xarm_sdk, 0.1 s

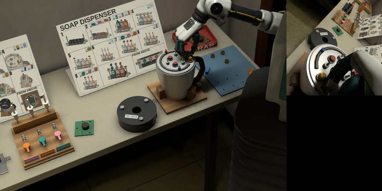R 413 -295 989, 0 0 -100, 69 72 -1, 14, tips 15 31 124, 24 60 125, 7 60 125, -10 43 56, -22 41 51. Base. Camera -34 1037 2150, 32 -64 -70, -93 -37 -7
arm.set_servo_cartesian([412.6, -295.0, 989.3, -179.7, 0.1, 136.1])
arm.set_gripper_position(121)
arm.move_thumb(15.2, 31.1, 123.7)
arm.move_index(23.7, 59.8, 124.9)
arm.move_middle(6.5, 59.7, 125.1)
arm.move_ring(-10.3, 42.9, 55.6)
arm.move_little(-22.0, 41.4, 50.8)
base.move(0.0, 0.0, 0.0)

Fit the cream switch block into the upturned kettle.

arm.set_servo_cartesian([412.2, -294.8, 988.9, -179.7, 0.0, 136.2])
arm.set_gripper_position(155)
arm.move_thumb(15.2, 28.1, 123.7)
arm.move_index(23.7, 62.8, 124.9)
arm.move_middle(6.6, 62.7, 125.1)
arm.move_ring(-10.6, 42.4, 56.1)
arm.move_little(-21.3, 40.6, 51.5)
base.move(0.1, 0.0, 0.0)
